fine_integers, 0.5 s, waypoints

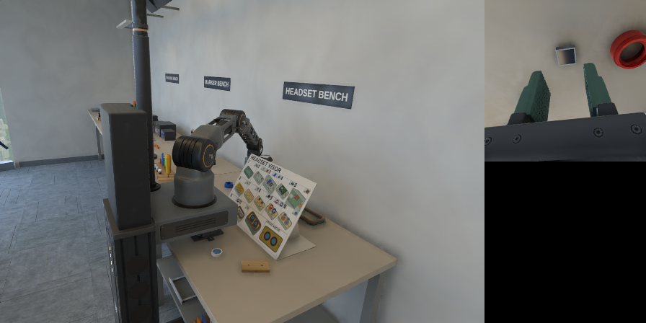R 546 362 75, 0 -1 -100, 1 -100 1, 42. Base. Camera -286 -870 610, 50 81 -29, 86 -51 5
54577,36189,7528,31356,143,76,4220,0,0,0

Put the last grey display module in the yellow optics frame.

54348,35971,1692,31439,-350,78,4220,1,0,-1
